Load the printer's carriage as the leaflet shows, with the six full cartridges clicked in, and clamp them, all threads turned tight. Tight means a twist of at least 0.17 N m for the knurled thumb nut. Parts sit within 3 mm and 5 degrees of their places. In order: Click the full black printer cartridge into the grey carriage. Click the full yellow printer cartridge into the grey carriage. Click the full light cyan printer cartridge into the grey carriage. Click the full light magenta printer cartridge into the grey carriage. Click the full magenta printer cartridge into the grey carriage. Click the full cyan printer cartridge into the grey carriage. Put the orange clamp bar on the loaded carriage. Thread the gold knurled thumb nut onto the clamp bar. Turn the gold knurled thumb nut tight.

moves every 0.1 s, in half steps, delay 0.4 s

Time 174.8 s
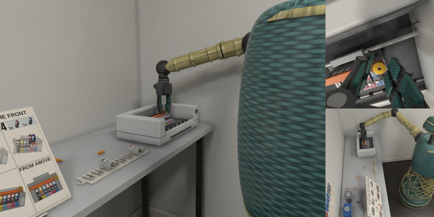C512 R505575613500600500592500540032e611487567

hold
hold
R500498498500516500500
R500498498500540500490
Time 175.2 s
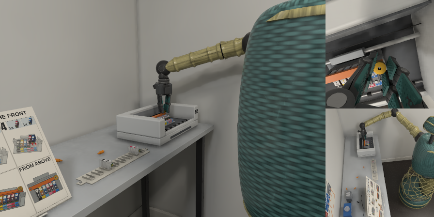C512 R504575613500600500592500540020e611487567

R500498498500566500500
R500498498500586500500
R500498498500598500500
R500498498498600500500
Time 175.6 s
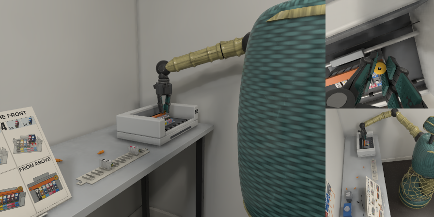C512 R504575613500600500596500527020e611486567

R500498498498602500500
R500498498500606500500
R500498500500606500500e490476493
R500498500500606500500
